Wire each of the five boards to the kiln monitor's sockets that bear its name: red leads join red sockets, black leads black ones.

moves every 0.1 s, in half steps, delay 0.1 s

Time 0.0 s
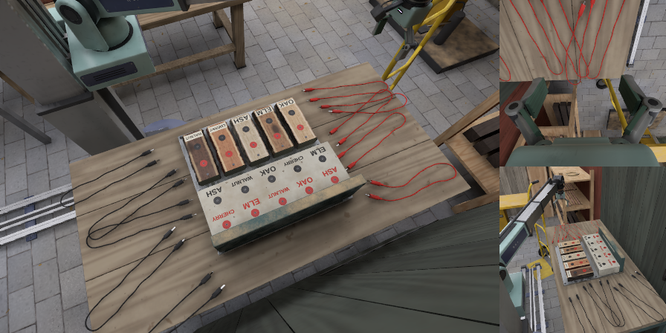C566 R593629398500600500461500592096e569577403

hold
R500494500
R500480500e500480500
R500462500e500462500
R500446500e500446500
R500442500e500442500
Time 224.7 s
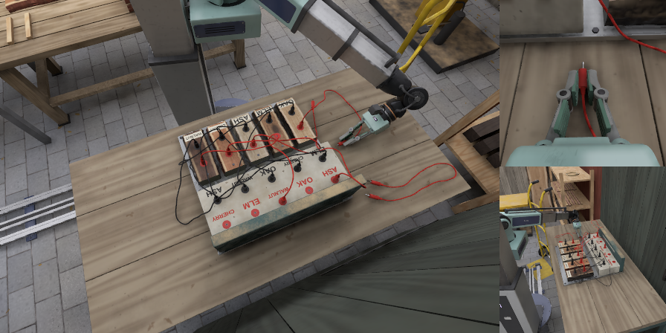C566 R579691359426558467459500591011e602651391

R496430479512522469500
R494418469512526463500
R490412464510528462500
R488408457509528461500
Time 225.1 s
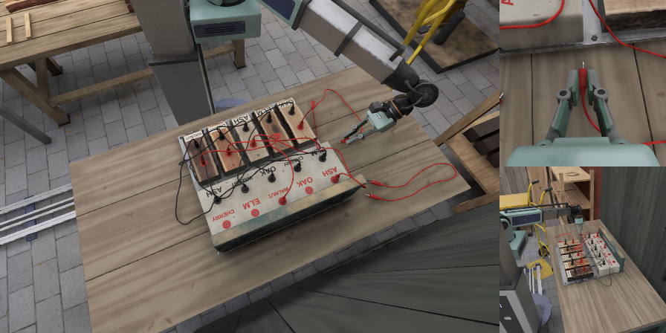C566 R579683356431568477468500595011e598636383

R485406455509528461500
R482404452507528459500
R478402451504530460500
R472400449503530461500
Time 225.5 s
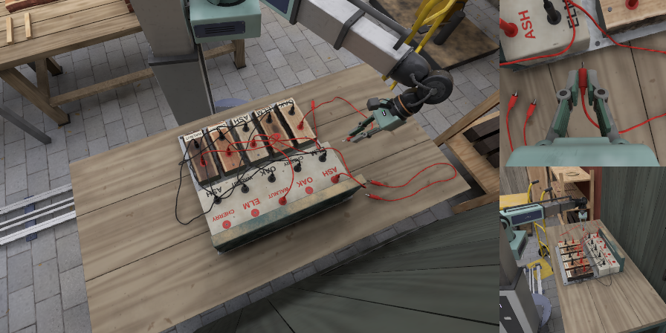C566 R577666349447585492485500599011e588616370

R466398447500530462500
R461400443500530462500
R457404442497530462500
R451408440496530461500
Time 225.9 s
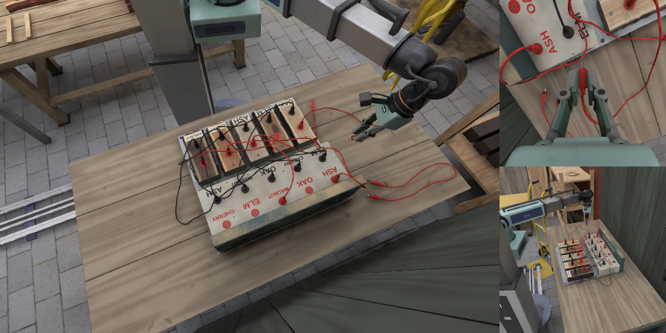C566 R573652341464593500500500600011e575598359

R445416441494532462500
R441424440492532462500
R438434440490532464500
R438448440489532463500
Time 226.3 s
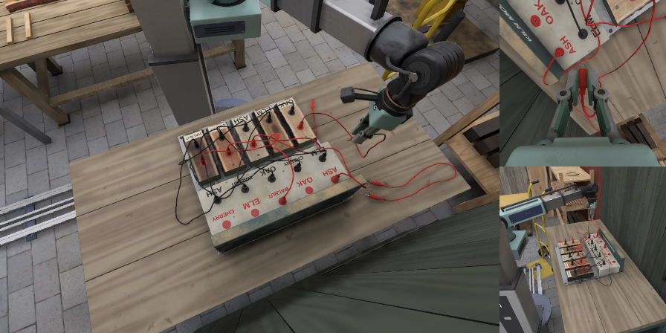C566 R564636330488599502519500598011e557583350

R435460443488532464500
R435476443486534466500
R437494447485534467500
R439514451484534469500
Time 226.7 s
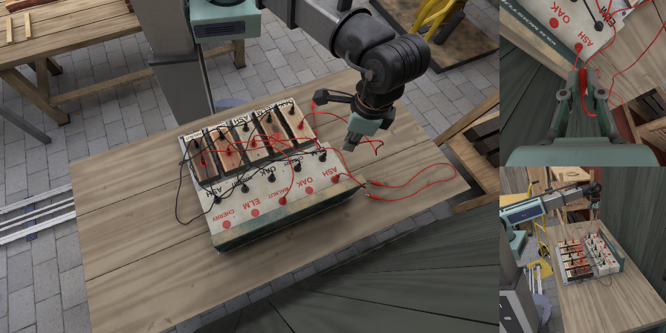C566 R554629321508600497537500593011e539577345

R443532456481534469500
R448552463481536469500
R454568471480536471500
R464588478479536472500
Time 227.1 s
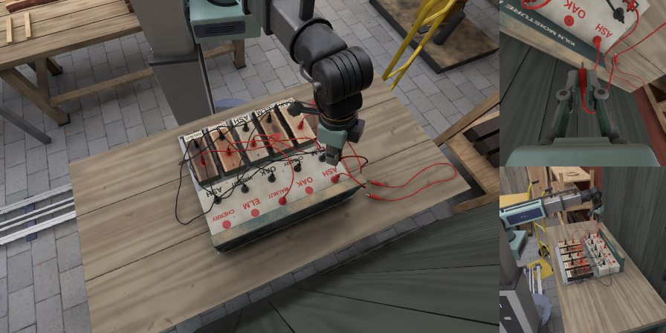C566 R545633313524596485554500584011e523582345

R470606486477536474500
R478622495476536476500
R483628502476534478500
R491610505480528484500
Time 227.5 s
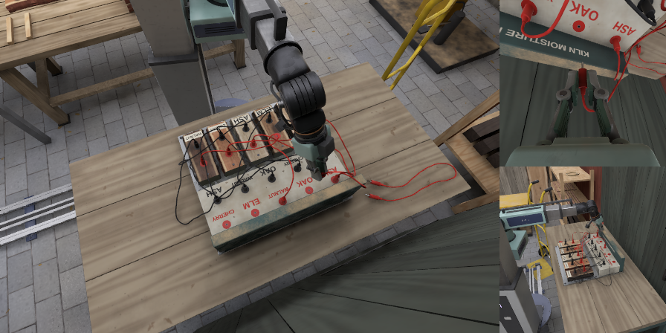C566 R540646310533590470568500574011e513599352

R495584506486520489500
R497550503492512494500
hold
hold
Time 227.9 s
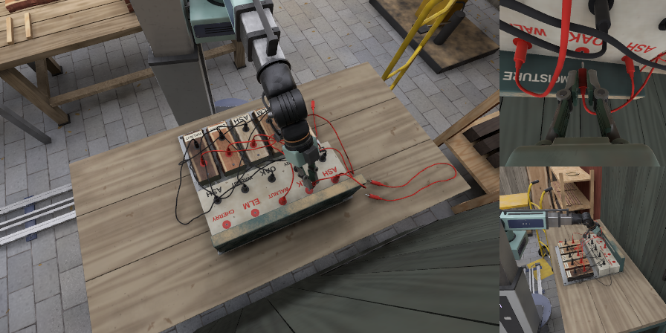C566 R538664311535582456578500562011e511615360

hold
hold
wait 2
R502508501
R502516501
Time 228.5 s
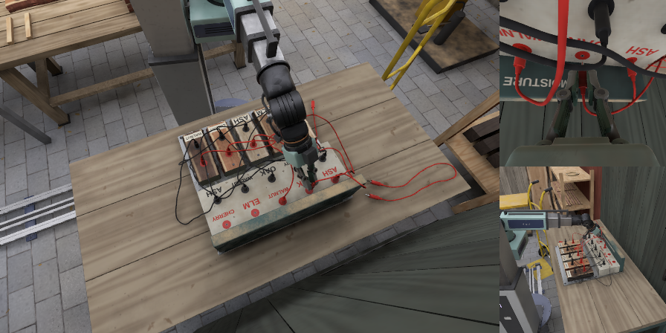C566 R538665311535582455579500561011e511616360

R502526501
R500528500
R500522500
hold
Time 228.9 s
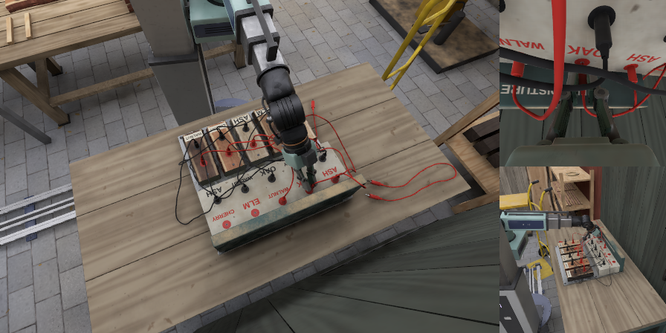C566 R538668311535582455579500561011e511618360

hold
hold
R502522501
R502534501
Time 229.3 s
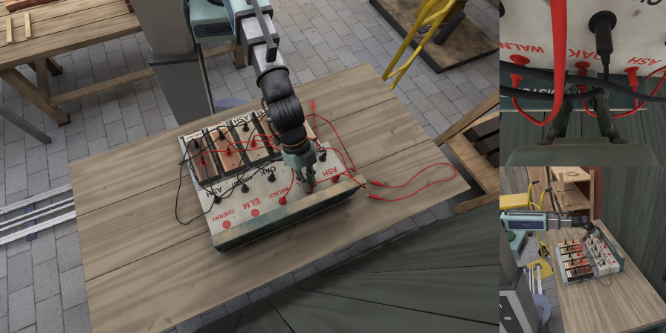C566 R538669311535582454579500561011e511619361

R502534501
hold
R501512498
R501500498
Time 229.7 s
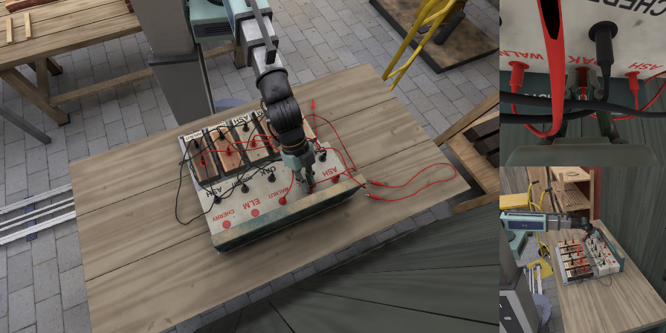C566 R538671311536581453579500561011e511622361

R503498500
hold
hold
hold
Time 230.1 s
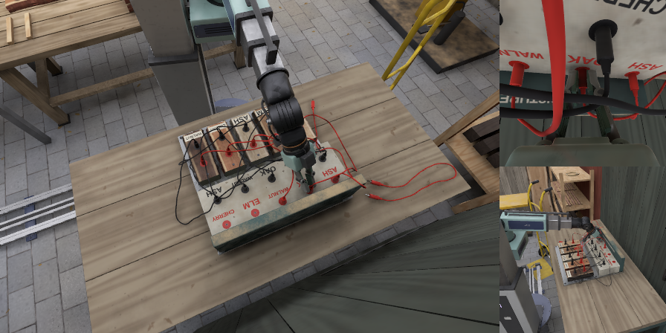C566 R538671311535582455579500561011e511621361

R500498500500500500518
hold
hold
hold
hold
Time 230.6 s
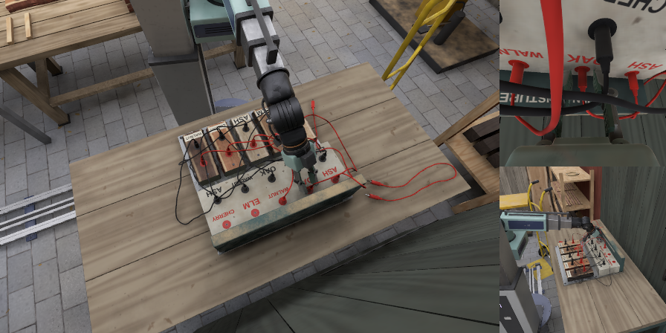C566 R538671311535582455579500561029e511621361

hold
R498488506503502503500
R491468518508506506500
R488440534517512511500
R488416550525520517500
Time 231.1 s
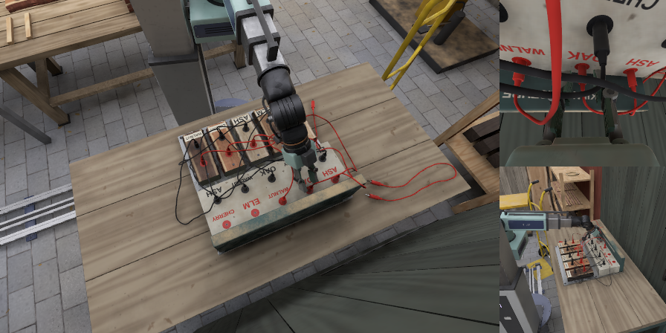C566 R538669312534583456580500561029e511619361

R497404562531526519500
R509406569535528520500
R525416574538528520500
R537430578541528520500
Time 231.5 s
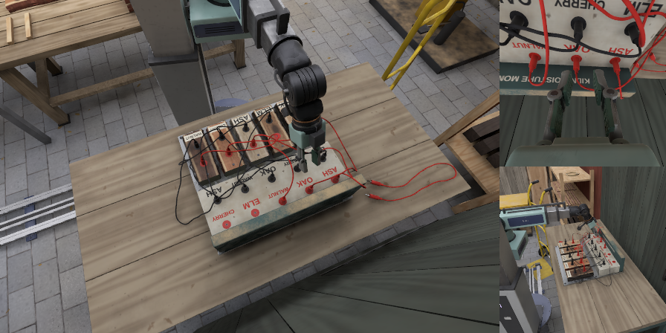C566 R537655321521592465586500551029e517603364

R549446583541528520500
R555460591542526518500
R560478597542526515500
R563494604544526512500
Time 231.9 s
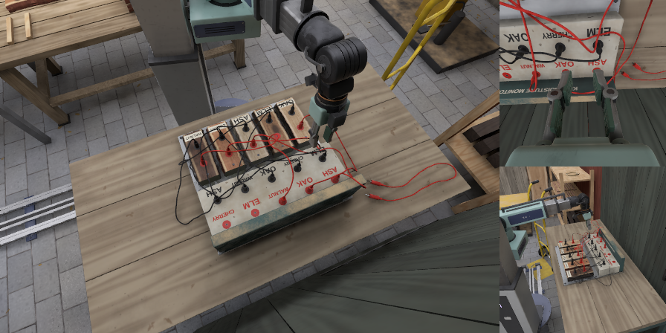C566 R544645336505599487594500535029e529592365

R562510611545526511500
R558526619545524511500
R552542624547524509500
R542556626548524508500
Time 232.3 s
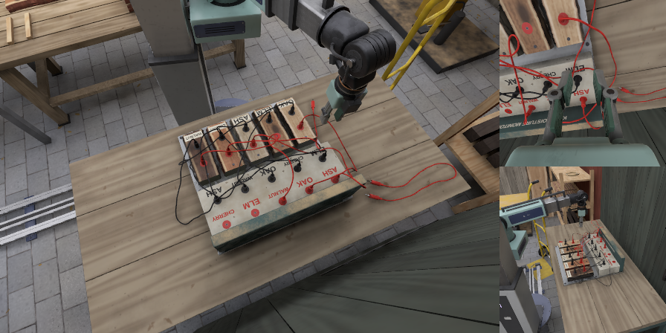C566 R554646354498599510598500521029e541591368

R532570626548522508500
R523580624547522505500
R513590618547520502500
R502598612548520500500
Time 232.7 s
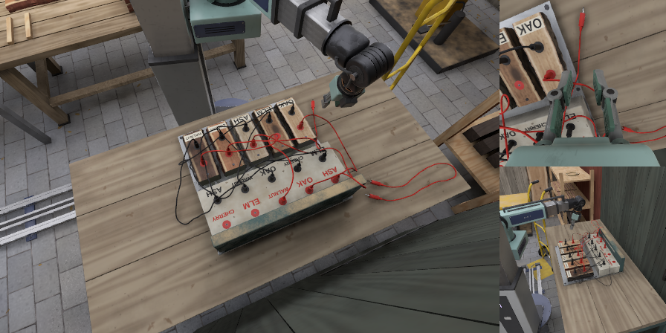C566 R559657374496593535600501509029e546602373

R493602597548520500500
R487600580550518499500
R486586556545516498500
R489566532538512497500
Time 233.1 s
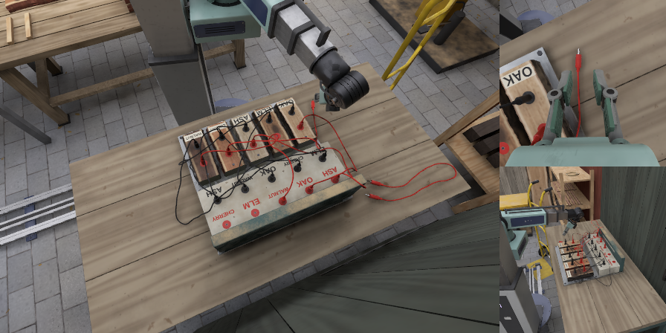C566 R557673389501581559600500499029e544621376

R493542518527508499500
hold
hold
R500502500503500500500
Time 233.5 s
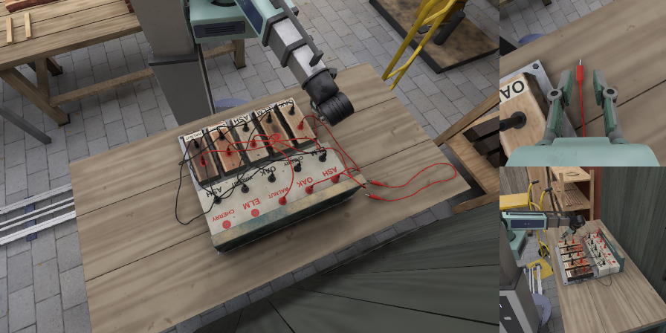C566 R556680392504571570600500494029e541633373

hold
hold
R500516513500502500500
R500534523500504500500
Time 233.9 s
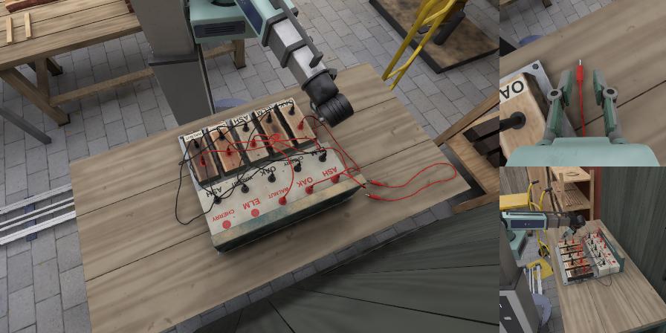C566 R556680392504571571600500494029e541634372

R500550528
R501556524500504500500
R502548517
R501536508
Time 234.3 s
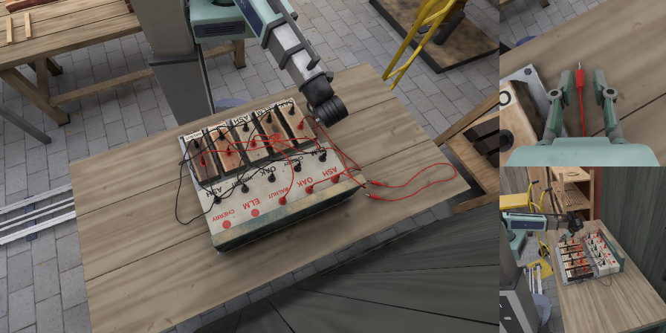C566 R556687396505571571600500492029e540639376

hold
hold
hold
hold
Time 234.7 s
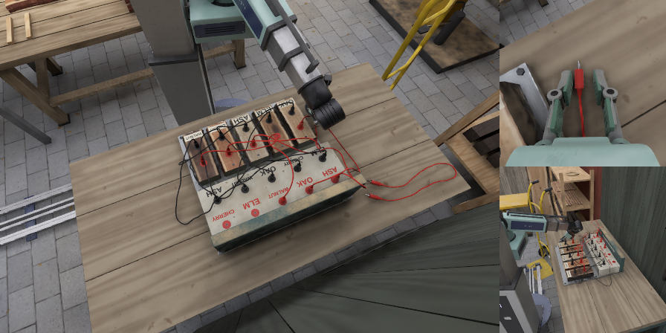C566 R556691397506571571600500492029e540643377

hold
R500500500500500500470
hold
hold
hold
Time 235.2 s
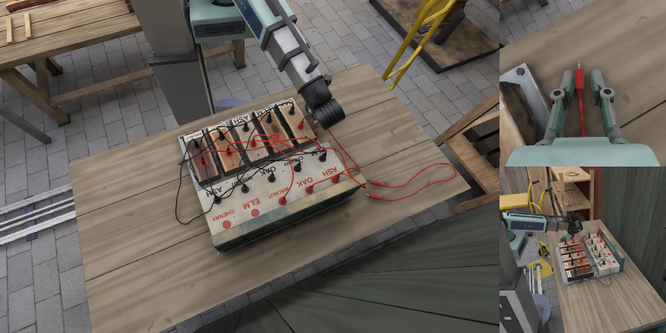C566 R556691397506571571600500492024e540643377

R502498501498500499500
R500480500492500501500
R501456496482498501500
R501424486469496503500
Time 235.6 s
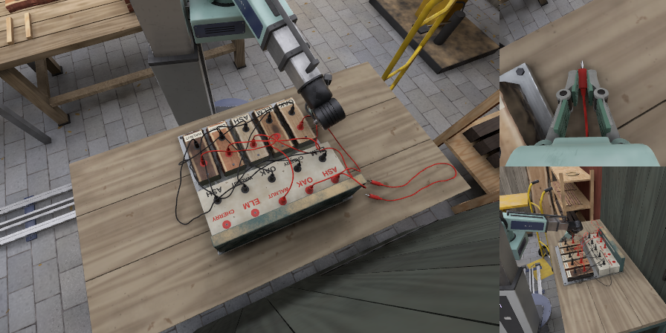C566 R556691397506571570600500492011e540642377

R500400472459494503500
R497386456453492504500
R491380441449492503500
R481382425449492503500
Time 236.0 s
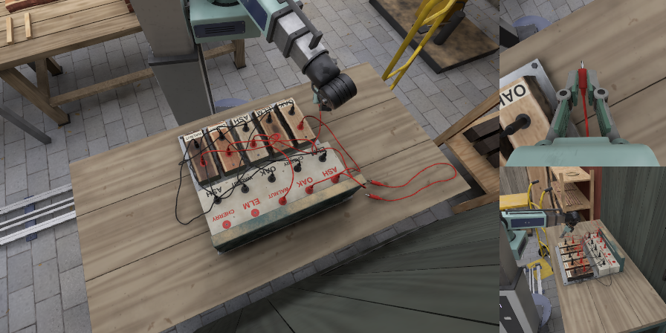C566 R556677393503584554600500495011e541624382

R472386413449492503500
R460396403452490502500
R450404396453490501500
R440412393453490501500
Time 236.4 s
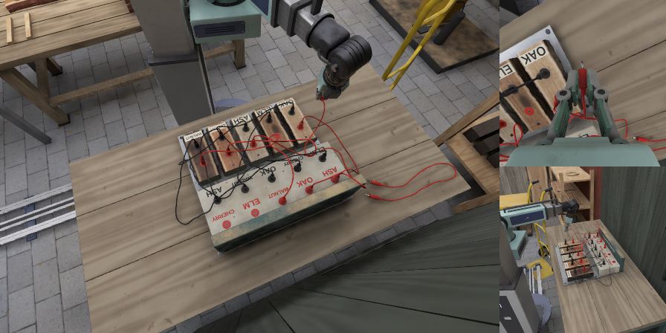C566 R553658380501596529600500499011e538604384

R430420390456490501500
R421430390457488499500
R415438388459488500500
R410446389460488499500
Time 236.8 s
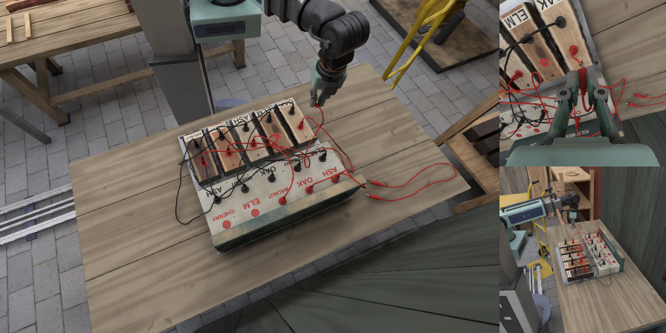C566 R544646365500600508600499504011e530591381

R404450389463488498500
R400458391466488498500
R399462393466488498500
R397468392466488498500
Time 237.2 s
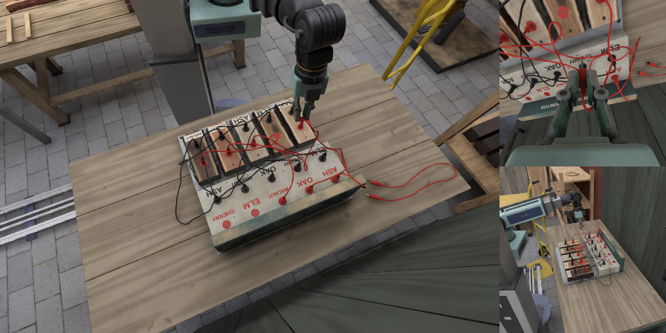C566 R530637347502599487599499511011e517585376

R397474392467486496500
R396478390468486495500
R396484390468486495500
R396490390468484495500
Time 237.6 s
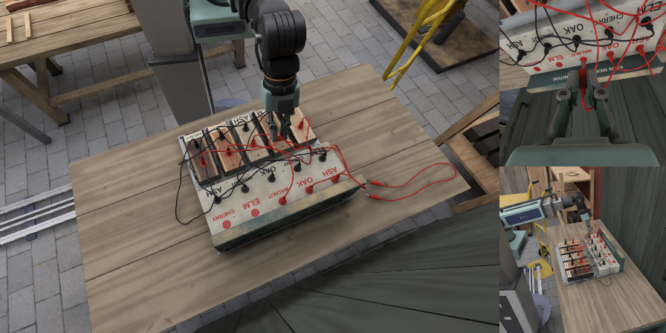C566 R512632327507595468598499520011e502583369

R398496390469482493500
R400506389469480493500
R404516389471478492500
R410536392471476492500
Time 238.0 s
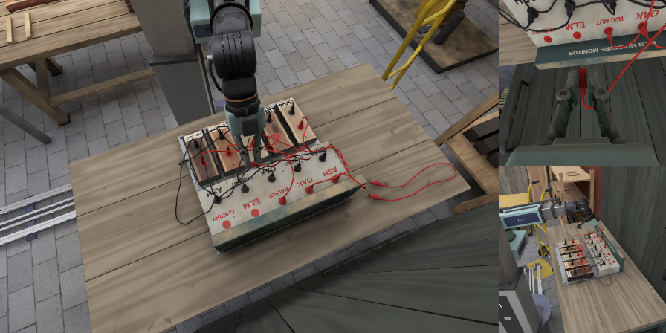C566 R496631309515588454596499529011e486585360

R419558396470474489500
R435584412473470489500
R450608431478468490500
R467628455482468491500
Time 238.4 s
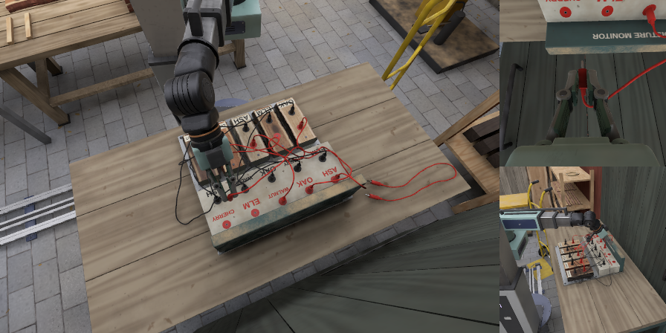C566 R483639292527578444590500543011e469596349

R479634472485470493500
R487618487491476495500
R494588495494482498500
R497554500
